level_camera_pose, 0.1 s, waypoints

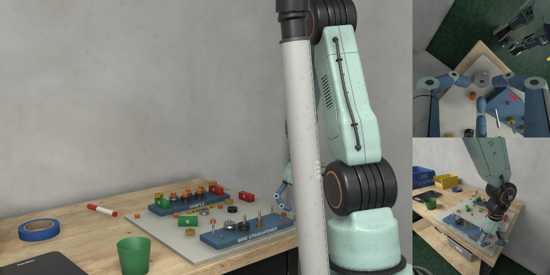R 261 471 1262, 0 100 -1, -68 -1 -74, 41, tips 0 -28 132, 25 14 133, -25 14 133. Base. Camera 509, 0 19 98, 100 2 0
R565618566500600499432499426041t500500500i500500500m500500500 B500500500

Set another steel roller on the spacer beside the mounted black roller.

R565621565500600499432499426040
